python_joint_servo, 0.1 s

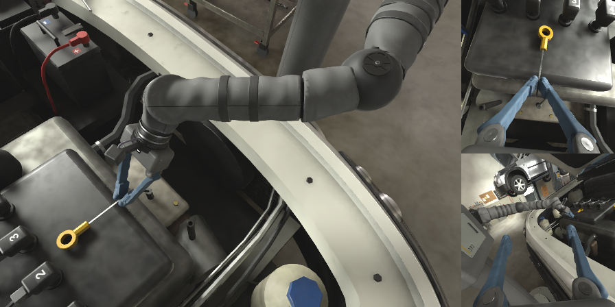R joints -4 41 32 129 -84 94 -57, 364 -245 1139, 26 96 -12, 93 -28 -22, 124. L joints 73 29 -88 67 -152 68 44, 778 239 849, 58 11 -81, 19 -98 0, 2. Camera 765 539 1481, -33 -37 -87, -82 56 7
right.servo_j([-0.071, 0.710, 0.564, 2.256, -1.472, 1.642, -0.998])
right.gripper.move(0.124)
left.servo_j([1.277, 0.507, -1.531, 1.174, -2.660, 1.193, 0.760])
left.gripper.move(0.002)

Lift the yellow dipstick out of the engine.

left.servo_j([1.317, 0.567, -1.532, 1.267, -2.620, 1.220, 0.692])
left.gripper.move(0.000)
